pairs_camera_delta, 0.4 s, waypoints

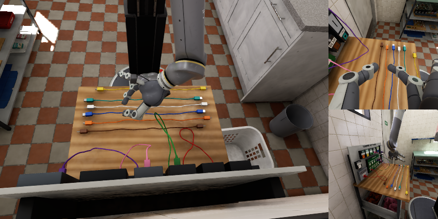R -134 -12 676, -75 42 52, -16 -87 46, 24, tips 0 -25 176, 30 125 157, 0 22 178, -30 125 157. Camera 1565, 11 -47 -88

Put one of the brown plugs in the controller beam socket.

position x=-135 y=+79 z=+46 rotation rx=-2.3 ry=+9.8 rz=+18.2 thumb thumb_x=+0 thumb_y=+0 thumb_z=+0 index index_x=+0 index_y=+0 index_z=+0 middle middle_x=+0 middle_y=+0 middle_z=+0 ring ring_x=+0 ring_y=+0 ring_z=+1
